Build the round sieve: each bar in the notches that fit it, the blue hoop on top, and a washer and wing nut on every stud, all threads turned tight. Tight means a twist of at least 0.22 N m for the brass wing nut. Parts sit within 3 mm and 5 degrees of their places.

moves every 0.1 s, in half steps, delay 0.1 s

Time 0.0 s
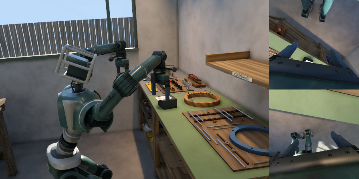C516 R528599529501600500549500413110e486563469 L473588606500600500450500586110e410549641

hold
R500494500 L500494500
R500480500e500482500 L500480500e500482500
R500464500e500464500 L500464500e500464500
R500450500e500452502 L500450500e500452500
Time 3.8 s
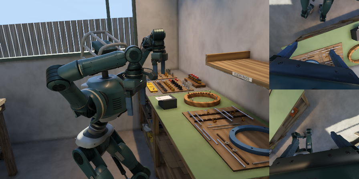C516 R494584451501600499454500411110e423548453 L529573538500600501545500589110e522534613

B523506424
B522506428
B521506433
B520505438
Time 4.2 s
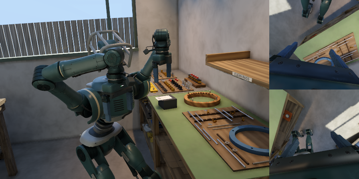C516 R478584440501600499436500423110e409548458 L531573518500600501563499577110e540534592

B518504444
B515504450
B513504456
B511504464
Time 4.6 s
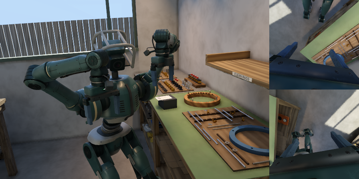C516 R465584435501600499425500434110e398548463 L529573503500600501575499566110e551534574

B509503471
B507502478
B505501485
hold
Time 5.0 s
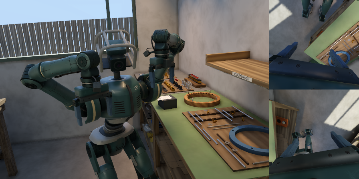C516 R458584433501600499420500441110e394548467 L528573496500600501580500560110e555534564

hold
hold
hold
hold
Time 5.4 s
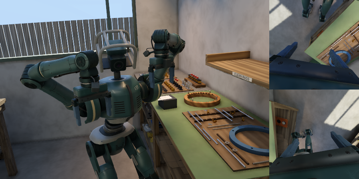C516 R457584433500600499419500441110e393548468 L528573496500600500580500560110e555534563

L508498505500496500500
L519500513500490500500
L537528522500480500500
L552562531500472500460
L562582536500468500460
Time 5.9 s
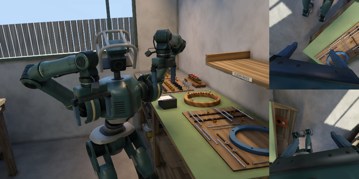C516 R457584433500600499419500441110e393548468 L531575498500600500576500565110e558535566

L562584538500468500460
L560586538500468500460e557538545
L563588540500466500460e563550542
L565588540500466500460e561558540
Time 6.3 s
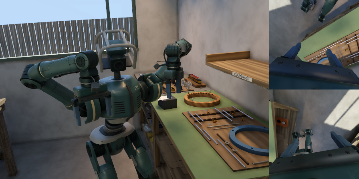C516 R457584433501600499419500441110e393548468 L544592506500600500559500581083e569541576

L562586538500466500460
L562586538500466500460e547558541
L562586538500468500467e547564541
L562586538500468500500e547576541
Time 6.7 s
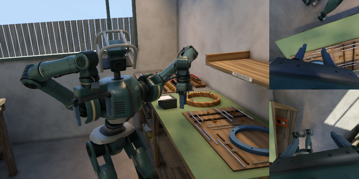C516 R457584433501600499419500441110e393548468 L557610514500600500537500593047e581553585

L562586538500468500500e541580544
L562586538500466498500e535584546
L562586538500466498500e525580547
L562588538500466500500e519582549
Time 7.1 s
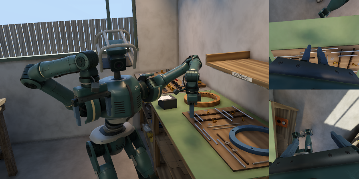C516 R457584433501600499419500441110e393548468 L569629522500600500514500599023e589570594

L565584540500466500500e511576549
L571572544500464498500e501568554
L579556547500458498500e493558557
L590534555500452500500
